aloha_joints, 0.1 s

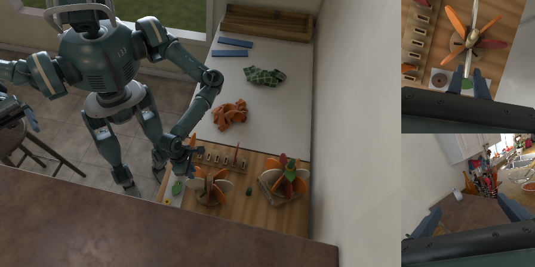R joints 50 127 -24 143 50 -26 -91, 399 -333 1366, 99 7 -9, 6 -99 -15, 110. L joints 79 20 -89 84 -117 93 112, 537 107 968, 22 24 -94, 74 -67 0, 20. Torso joints 471. Base. Camera 1001 -129 1967, -50 30 -81, 52 85 0
[1.382, 0.352, -1.561, 1.463, -2.050, 1.623, 1.951, 0.18, 0.879, 2.213, -0.420, 2.494, 0.869, -0.446, -1.594, 1.00, 0.471, 0.000, 0.000, 0.000]

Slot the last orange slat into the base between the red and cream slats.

[1.418, 0.419, -1.538, 1.563, -2.006, 1.619, 1.815, 0.18, 0.879, 2.213, -0.421, 2.493, 0.870, -0.445, -1.595, 1.00, 0.471, 0.000, 0.000, 0.000]
